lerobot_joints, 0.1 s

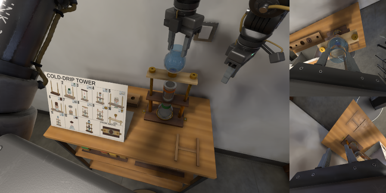R joints 120 6 -122 75 -71 36 95, 600 -123 349, 0 0 -100, -87 49 0, 42. L joints 130 -1 -126 72 -69 49 -48, 582 82 426, 0 0 -100, -45 -89 0, 50. Torso joints 780. Base. Head 21 49. Camera 121 28 693, 61 23 -76, 36 -93 0
{"right_j1.pos": 120.1, "right_j2.pos": 6.5, "right_j3.pos": -121.7, "right_j4.pos": 74.8, "right_j5.pos": -71.2, "right_j6.pos": 36.0, "right_j7.pos": 94.9, "right_grip.pos": 38, "left_j1.pos": 130.1, "left_j2.pos": -0.6, "left_j3.pos": -126.3, "left_j4.pos": 71.8, "left_j5.pos": -69.0, "left_j6.pos": 48.9, "left_j7.pos": -48.5, "left_grip.pos": 45, "t1.pos": 780.2, "forward.pos": 0.0, "left.pos": 0.0, "turn_left.pos": 0.0, "pan.pos": 21.1, "tilt.pos": 49.4}

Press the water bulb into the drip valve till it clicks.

{"right_j1.pos": 119.9, "right_j2.pos": 6.0, "right_j3.pos": -122.2, "right_j4.pos": 73.7, "right_j5.pos": -71.1, "right_j6.pos": 36.5, "right_j7.pos": 94.3, "right_grip.pos": 38, "left_j1.pos": 128.6, "left_j2.pos": -0.3, "left_j3.pos": -126.1, "left_j4.pos": 72.3, "left_j5.pos": -68.3, "left_j6.pos": 47.5, "left_j7.pos": -47.8, "left_grip.pos": 36, "t1.pos": 779.7, "forward.pos": 0.0, "left.pos": 0.0, "turn_left.pos": 0.0, "pan.pos": 21.1, "tilt.pos": 49.4}
